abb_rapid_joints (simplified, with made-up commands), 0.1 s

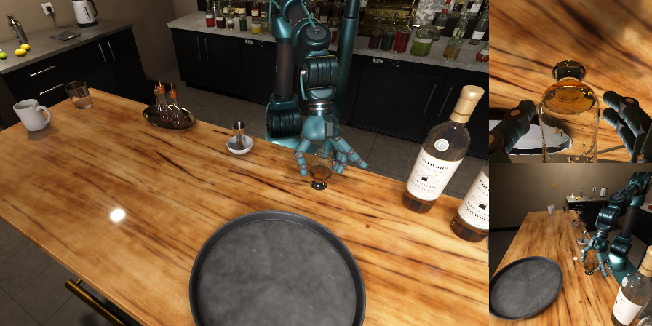R joints -38 -8 122 1 41 -88, 359 261 1110, 34 26 -90, -59 81 1, 74, tips 0 -48 144, 35 101 131, 12 43 147, -12 45 147, -35 101 131. Camera 949 398 1635, -64 -41 -65, -51 86 -5
MoveAbsJ [-38.1,-7.7,121.6,0.8,40.7,-88.4], v10, fine, tool0;
g_MoveTo 74.3;
Set_thumb [0.0,-48.5,144.4];
Set_index [34.5,101.1,130.6];
Set_middle [11.5,43.3,146.5];
Set_ring [-11.5,44.8,146.8];
Set_little [-34.5,101.0,130.7];

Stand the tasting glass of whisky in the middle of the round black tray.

g_MoveTo 58.0;
Set_thumb [0.0,-39.5,144.4];
Set_index [34.5,102.6,129.2];
Set_middle [11.5,33.3,146.5];
Set_ring [-11.5,34.8,146.8];
Set_little [-34.5,102.6,129.2];
